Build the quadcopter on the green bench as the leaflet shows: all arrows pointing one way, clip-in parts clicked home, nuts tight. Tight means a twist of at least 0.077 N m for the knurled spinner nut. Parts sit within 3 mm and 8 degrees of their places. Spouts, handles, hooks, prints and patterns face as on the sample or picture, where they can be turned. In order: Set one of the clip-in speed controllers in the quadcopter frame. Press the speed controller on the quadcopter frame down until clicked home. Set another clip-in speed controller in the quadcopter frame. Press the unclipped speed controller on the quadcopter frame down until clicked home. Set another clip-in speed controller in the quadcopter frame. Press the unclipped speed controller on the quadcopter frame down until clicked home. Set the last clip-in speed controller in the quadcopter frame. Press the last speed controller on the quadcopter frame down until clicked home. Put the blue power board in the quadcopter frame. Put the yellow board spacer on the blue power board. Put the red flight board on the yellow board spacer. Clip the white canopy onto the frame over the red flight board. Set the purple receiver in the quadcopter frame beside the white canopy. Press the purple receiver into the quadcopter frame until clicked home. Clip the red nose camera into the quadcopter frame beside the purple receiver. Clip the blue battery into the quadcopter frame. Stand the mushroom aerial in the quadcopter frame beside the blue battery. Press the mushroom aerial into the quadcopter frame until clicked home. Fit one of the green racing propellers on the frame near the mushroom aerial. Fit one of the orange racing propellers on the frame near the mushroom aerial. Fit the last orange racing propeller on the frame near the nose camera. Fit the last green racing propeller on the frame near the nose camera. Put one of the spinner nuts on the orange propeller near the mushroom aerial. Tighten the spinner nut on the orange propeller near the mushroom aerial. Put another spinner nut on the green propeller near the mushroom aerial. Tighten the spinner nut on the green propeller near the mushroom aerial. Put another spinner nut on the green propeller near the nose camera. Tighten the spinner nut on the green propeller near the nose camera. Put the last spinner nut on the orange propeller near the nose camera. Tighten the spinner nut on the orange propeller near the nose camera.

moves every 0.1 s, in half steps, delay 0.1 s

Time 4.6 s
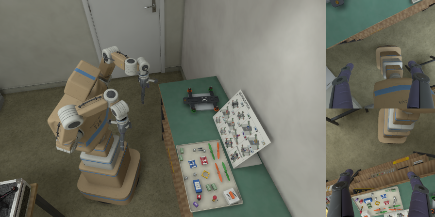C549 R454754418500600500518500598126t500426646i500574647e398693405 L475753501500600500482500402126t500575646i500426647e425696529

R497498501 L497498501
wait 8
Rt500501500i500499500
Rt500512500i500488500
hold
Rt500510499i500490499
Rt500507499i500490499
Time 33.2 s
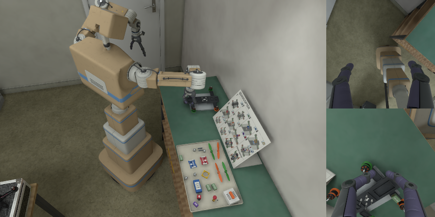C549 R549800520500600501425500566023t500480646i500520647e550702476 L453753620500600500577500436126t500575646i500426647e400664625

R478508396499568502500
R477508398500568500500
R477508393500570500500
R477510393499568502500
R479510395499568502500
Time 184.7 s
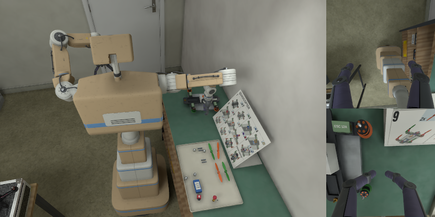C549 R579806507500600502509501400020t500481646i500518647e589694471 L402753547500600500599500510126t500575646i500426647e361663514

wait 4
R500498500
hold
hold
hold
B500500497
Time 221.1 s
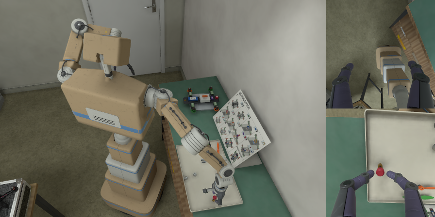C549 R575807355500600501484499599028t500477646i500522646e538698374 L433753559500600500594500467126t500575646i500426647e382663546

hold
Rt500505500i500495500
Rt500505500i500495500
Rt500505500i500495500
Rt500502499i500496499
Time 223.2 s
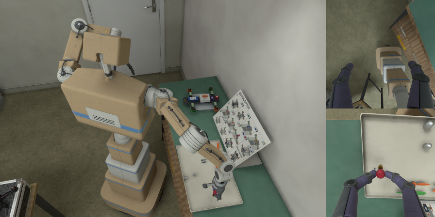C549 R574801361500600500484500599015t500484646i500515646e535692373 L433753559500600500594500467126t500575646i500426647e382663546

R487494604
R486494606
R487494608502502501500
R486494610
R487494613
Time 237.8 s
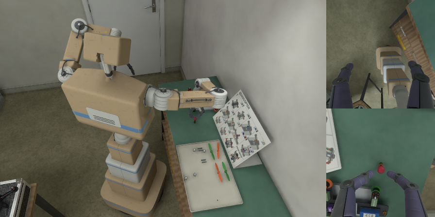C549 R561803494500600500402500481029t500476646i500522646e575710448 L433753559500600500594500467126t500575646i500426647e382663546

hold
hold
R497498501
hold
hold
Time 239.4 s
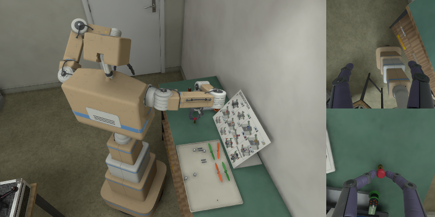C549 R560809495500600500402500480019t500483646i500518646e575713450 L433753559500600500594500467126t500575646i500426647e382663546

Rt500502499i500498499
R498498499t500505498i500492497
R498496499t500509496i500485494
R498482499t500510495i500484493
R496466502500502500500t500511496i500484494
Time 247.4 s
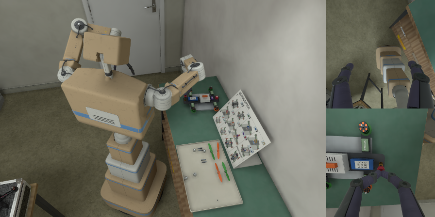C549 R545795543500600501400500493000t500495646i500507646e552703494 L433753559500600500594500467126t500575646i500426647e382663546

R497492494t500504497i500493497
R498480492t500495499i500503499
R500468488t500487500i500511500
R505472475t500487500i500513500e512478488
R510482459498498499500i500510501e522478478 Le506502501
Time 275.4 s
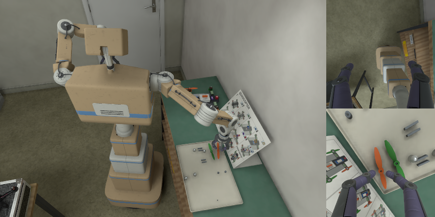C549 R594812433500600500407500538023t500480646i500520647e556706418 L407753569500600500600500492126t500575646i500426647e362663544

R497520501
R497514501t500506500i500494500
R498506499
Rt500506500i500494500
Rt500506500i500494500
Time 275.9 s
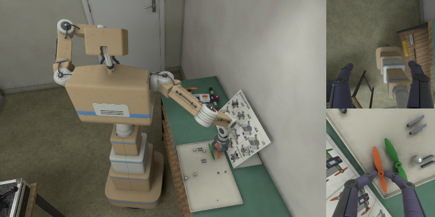C549 R594816434500600500407500538014t500485646i500515647e557709419 L407753569500600500600500492126t500575646i500426647e362663544

Rt500501499i500498499
Rt500504498i500493497
Rt500507497i500489495
R497496498t500507497
R496482500t500507497
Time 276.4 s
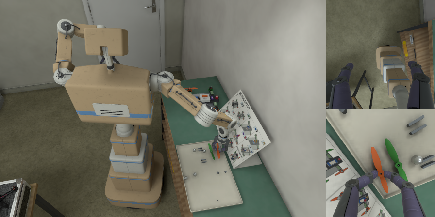C549 R594816434500600500407500538010t500487646i500513647e557709419 L407753569500600500600500492126t500575646i500426647e362663544

R496468502501502498500
R490460513501506498500
R483462525500514500500
R477472551500524500500
R474482575500532500500
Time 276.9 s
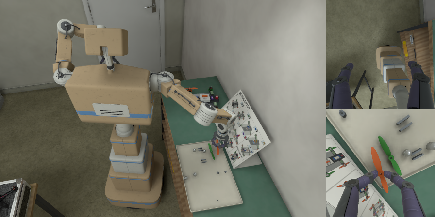C549 R591809438500600500410500544009t500487646i500513646e555704417 L407753569500600500600500492126t500575646i500426647e362663544

R475486597500540500500
R477486605500544500500e533526535
R479484611502546501500e540528547
R482482610502546501500
R481480612500546500500e556500575
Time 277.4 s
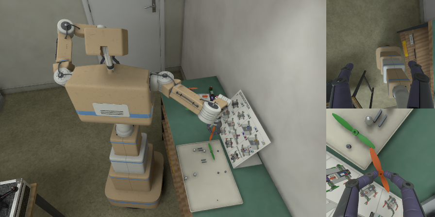C549 R586806465501600500432501574009t500487646i500513646e561708423 L407753569500600500600500492126t500575646i500426647e362663544

R480480609500546500500e554490581
R481478607502546501500e553480592
R484478609502546501500e545488596
R496478609502546501500
R514478606502546501500
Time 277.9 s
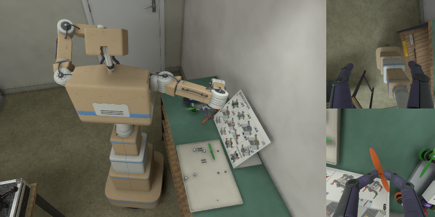C549 R582801494500600499467501594009t500487646i500513646e574706445 L407753569500600500600500492126t500575646i500426647e362663544

R532478600502548501500
R547480593500546500500
R560484572500544500500
R564490549501540498500
R559500526501532498500
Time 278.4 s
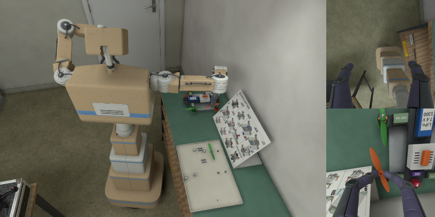C549 R594797517499600499507501600009t500487646i500513646e579704470 L407753570500600500600500492126t500575646i500426647e362663544

R548508510501524498500
R530512501501514498500
R513512498501506498500
R504506498
R498500499
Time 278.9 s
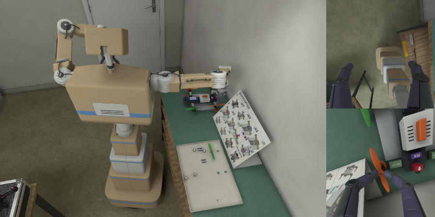C549 R603800520499600500523500597009t500487646i500513646e579704479 L407753569500600500600500492126t500575646i500426647e361663544

hold
hold
R498496496500502500500
R498500496500510500500
R499504497501518498500
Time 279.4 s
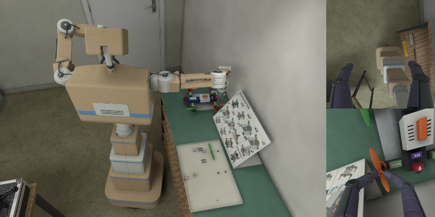C549 R603800520499600500524500597009t500487646i500513646e579704479 L407753569500600500600500492126t500575646i500426647e362663544

R498506499
R497508498500506500500
R497506498
R497506498500500500500
R498506496
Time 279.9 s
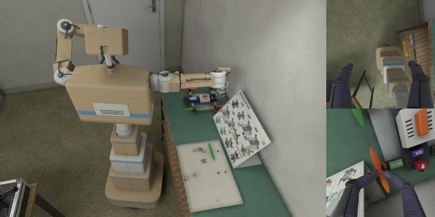C549 R603803520500600500531500595009t500487646i500513646e579704480 L407753569500600500600500492126t500575646i500426647e362663544

R498506496
hold
R498498499
hold
hold
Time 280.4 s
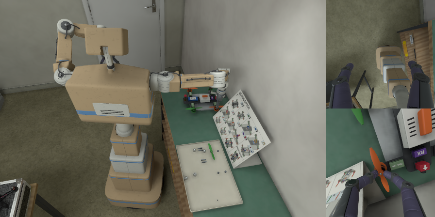C549 R603805520500600500531500595009t500487646i500513646e579705481 L407753569500600500600500492126t500575646i500426647e362663544

Rt500505498i500492497
Rt500502499i500497499
Rt500499500i500501500
R497492498t500497500i500503500
R497480498t500495500i500505500
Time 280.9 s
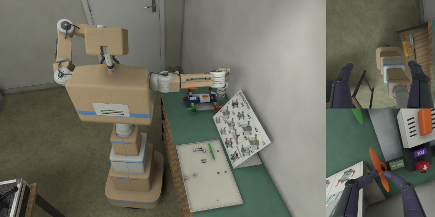C549 R603805520500600500531500595012t500486646i500515647e579705481 L407753569500600500600500492126t500575646i500426647e362663544

R495468497t500498500i500502500
R484460495500502500500t500496500i500503500
R469462493500506500500i500502500
R447476483500516500500
R428492469500524500500
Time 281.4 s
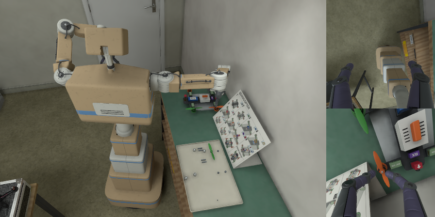C549 R599797519500600500534500594022t500480646i500519647e579703476 L407753569500600500600500492126t500575646i500426647e362663544

R424506444500530500500
R429514419500534500500e490514418
R446516399499536502500e486518406
R463518390501536503500e477516401
R481518387499536502500e469514403
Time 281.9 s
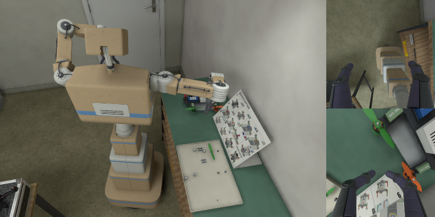C549 R583800501501600500560500580023t500480646i500519647e578706456 L407753569500600500600500492126t500575646i500426647e362663544

R492518384500536500500
R498516385500536500500
R501514384500536500500
R501512384500536500500e444500418
R502510383500536500500e441498426
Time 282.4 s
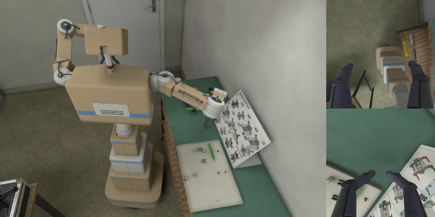C549 R582805471500600500582500557023t500480646i500519647e567707431 L407753569500600500600500492126t500575646i500426647e362663544

R500508386500536500500e441496435
R498508390500534500500e449486449
R498506397500534500500e461472463
R498504408500532500500e475462479
R500506426500528500500e489468491
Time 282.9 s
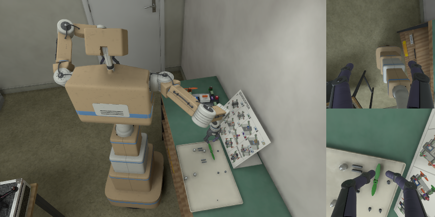C549 R582808443500600500596500528023t500480646i500519647e553704415 L407753569500600500600500492126t500575646i500426647e362663544

R499510446500520500500e497484498
R499512467498510499500
R498512480
R496508491
R498502496
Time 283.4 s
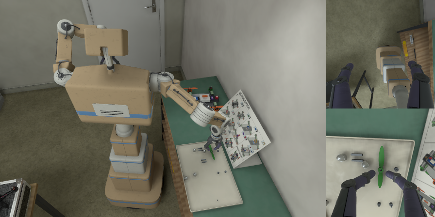C549 R582811432500600499599500516023t500480646i500519647e551701413 L407753569500600500600500492126t500575646i500426647e362663544

hold
hold
R498508499
R498518499
R500520500
R500516500t500505500i500495500
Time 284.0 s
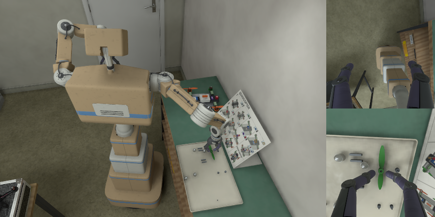C549 R582814432500600499599500516023t500480646i500519647e551703413 L407753569500600500600500492126t500575646i500426647e362663544

R498508499
R497500498501502498500t500505500i500495500
Rt500505500i500495500
Rt500505500i500495500
Rt500502499i500495498
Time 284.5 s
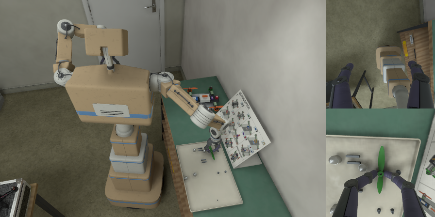C549 R582816432500600500599500515013t500485646i500515647e551705413 L407753569500600500600500492126t500575646i500426647e362663544

Rt500505497i500490495
R499496497t500506497i500489495
R498484499t500508497
R498472499
R498462499
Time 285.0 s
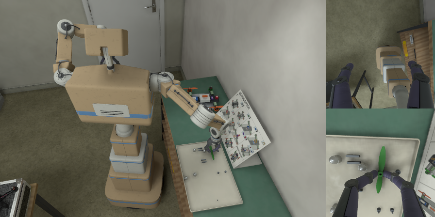C549 R582815432500600500599500515011t500486646i500513646e551704413 L407753569500600500600500492126t500575646i500426647e362663544

R498460496t500505498i500493498e500460500
R497466498t500503499i500495499e504464505
R498476499e506474506
Ri500494498e504486505
R498494499
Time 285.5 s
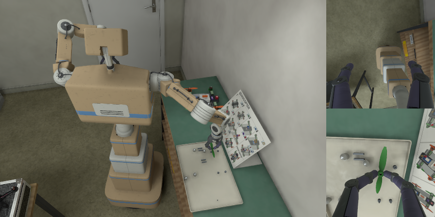C549 R582807432500600500599500515011t500486646i500514647e551696413 L407753569500600500600500492126t500575646i500426647e362663544

hold
hold
hold
B505502498
B512505494
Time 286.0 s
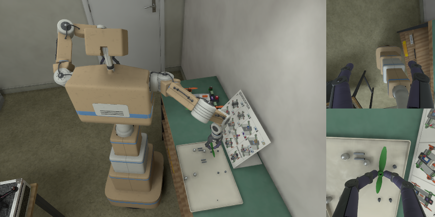C549 R582807432500600500599500515011t500486646i500514647e551695414 L407753569500600500600500492126t500575646i500426647e362663544

B522509490
B530512486
R497494505 B537514483
B542517481
B546518479
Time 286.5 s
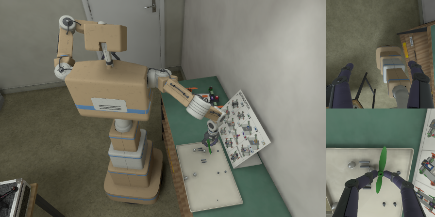C549 R577807439500600500599500511011t500486646i500514647e545695422 L407753583500600500599500488126t500575646i500426647e361663560

B549519478
B551519477
B548519478
B545518479
B539515483
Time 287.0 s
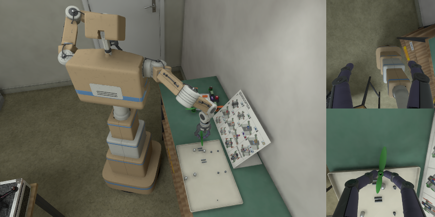C549 R566807454500600500600500503011t500486646i500514647e533695439 L409753611500600500598500480126t500575646i500426647e361663591

B533512486
B526510488
B516507492
B507503496
hold
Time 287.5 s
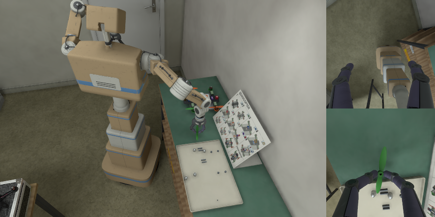C549 R561807464500600500600500498011t500486646i500514647e527695450 L411753629500600500597500476126t500575646i500426647e362663611

hold
hold
hold
hold
hold
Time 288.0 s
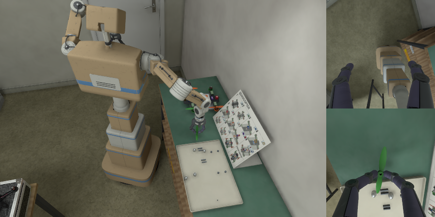C549 R561807463500600500600500498011t500486646i500514647e526695451 L412753628500600500597500475126t500575646i500426647e363663611

hold
hold
hold
hold
R502494513500498500500e514492508
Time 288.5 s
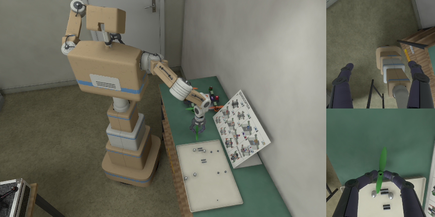C549 R561807464500600500600500498011t500486646i500514647e526695451 L412753628500600500597500475126t500575646i500426647e362663611

R507490527500492500500e530480520
R515486546500484500500
R521484563500478500500
R527480581500468500500
R531476593502460501500
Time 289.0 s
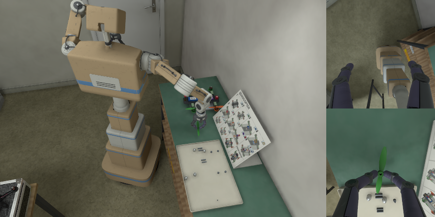C549 R564805473500600500600500508011t500486646i500514647e533692455 L412753629500600500597500475126t500575646i500426647e362663611

R533474598500456500500
R532476600500456500500
R533478601501454498500
R533480601501454498500
R535482602500452500500
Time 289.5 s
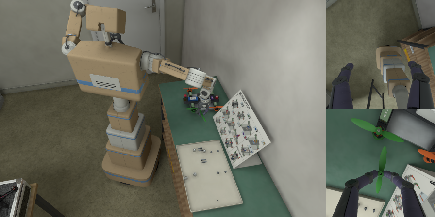C549 R573799499500600500589500546011t500486646i500514647e548691468 L412753629500600500597500475126t500575646i500426647e362663611

R533484601500454500500e546528564
R534484604500454500500
R535484602501454498500
R534488599500454500500
R534490604500454500500
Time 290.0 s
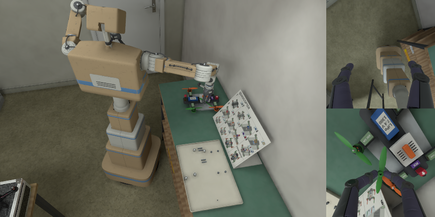C549 R582796526500600500562500578011t500486646i500514647e559697486 L412753629500600500597500475126t500575646i500426647e362663611

R533494601501454498500
R532496603501454498500
R533498598501454498500e512534609
R531500597501454498500t500504499i500492497e503528618
R529502589499458497500t500505498i500491496e492520620
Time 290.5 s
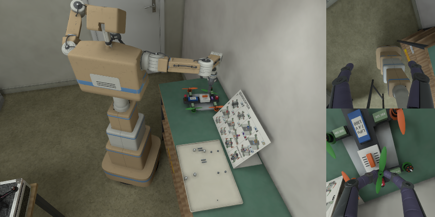C549 R592795553499600500525500597011t500486646i500514647e565706511 L412753629500600500597500475126t500575646i500426647e362663611

R525506573499464497500t500506498i500490496e484514614
R519510558501470498500t500507497e478510603
R515512541501478498500i500490496e473510589
R509512524499488497500t500506498i500492497
R505512512t500505499i500493498
